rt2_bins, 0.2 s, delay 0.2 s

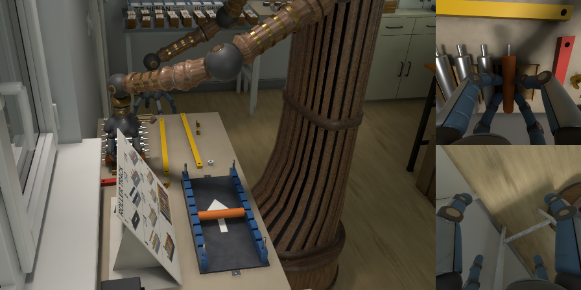R 418 -621 656, 0 0 -100, 0 100 0, 195, tips 0 -110 179, 109 0 179, 0 109 179, -109 0 179. L 727 -52 815, 0 0 -100, -49 87 -1, 43, tips 0 32 179, 31 0 179, 0 -30 179, -31 0 179. Base. Camera 1090 1406 1753, -39 -76 -51, -90 44 3

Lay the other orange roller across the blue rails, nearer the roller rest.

0 128 128 128 128 128 128 0 128 128 128 128 128 128 128 128 128 128 128 128 128 128 128 128 128 128 224 128 120 124 119 128 123 128 139 124 139 128 123 128 128 128
